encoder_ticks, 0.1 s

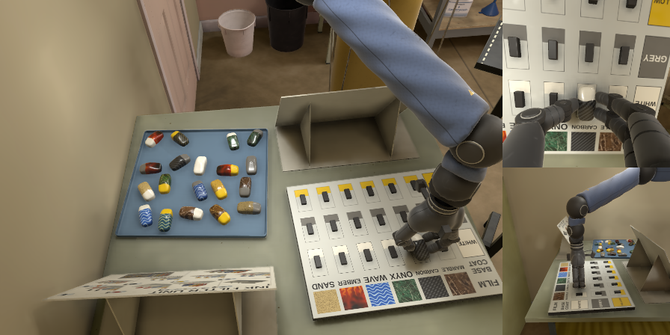R joints 90 21 -113 64 -68 12 40, 947 -159 49, -1 5 -100, -9 99 5, 23, tips 0 -23 176, 15 23 178, -15 23 178. Torso joints 844. Base. Camera 1343 -518 886, -61 -4 -79, 2 100 -6
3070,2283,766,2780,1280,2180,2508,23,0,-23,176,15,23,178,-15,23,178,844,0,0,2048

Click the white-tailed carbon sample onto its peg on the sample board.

3063,2281,766,2775,1284,2177,2506,9,0,3,165,15,0,169,-15,2,169,844,0,0,2048
